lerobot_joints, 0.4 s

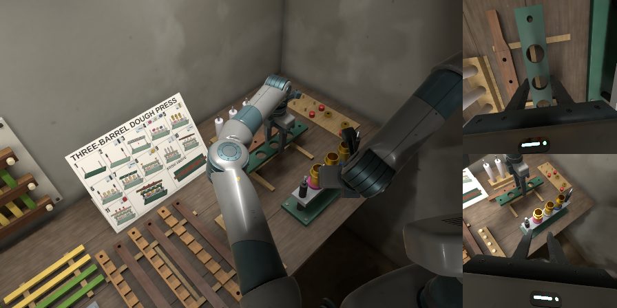R joints 138 9 -92 131 -74 90 136, 410 -19 282, 53 -19 -82, -32 -95 0, 39. L joints 97 4 -99 53 -79 88 -16, 750 8 78, 0 0 -100, -90 -43 0, 54. Torso joints 583. Base. Camera -39 345 997, 65 -14 -75, -28 -96 -6
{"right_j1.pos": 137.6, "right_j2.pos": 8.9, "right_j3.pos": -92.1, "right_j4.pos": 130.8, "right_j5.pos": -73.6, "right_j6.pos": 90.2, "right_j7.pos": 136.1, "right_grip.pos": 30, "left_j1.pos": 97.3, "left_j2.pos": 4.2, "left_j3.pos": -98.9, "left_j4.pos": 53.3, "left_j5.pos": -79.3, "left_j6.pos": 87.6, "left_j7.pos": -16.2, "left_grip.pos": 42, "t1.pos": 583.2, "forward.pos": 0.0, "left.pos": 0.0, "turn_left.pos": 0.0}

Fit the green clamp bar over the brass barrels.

{"right_j1.pos": 137.6, "right_j2.pos": 8.9, "right_j3.pos": -92.1, "right_j4.pos": 130.8, "right_j5.pos": -73.6, "right_j6.pos": 90.1, "right_j7.pos": 136.1, "right_grip.pos": 30, "left_j1.pos": 104.7, "left_j2.pos": 3.3, "left_j3.pos": -95.3, "left_j4.pos": 65.7, "left_j5.pos": -75.0, "left_j6.pos": 92.0, "left_j7.pos": -2.5, "left_grip.pos": 34, "t1.pos": 583.4, "forward.pos": 0.0, "left.pos": 0.0, "turn_left.pos": 0.0}
